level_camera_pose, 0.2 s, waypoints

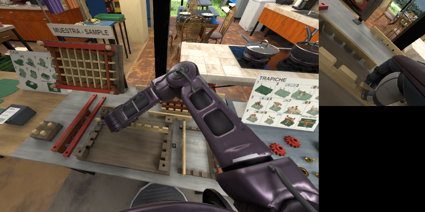R -152 506 308, -2 100 0, 15 0 99, 6, tips 13 29 105, 20 48 106, 6 48 106, -8 35 48, -18 35 44. Base. Camera 607, 0 76 64, 100 0 0
R462626327498600500515500599006t500500500i500500500m500500500r500500500l500500500 B500500500

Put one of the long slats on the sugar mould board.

R462626327498600500515500599000t501509497i499495498m500495498r500499500
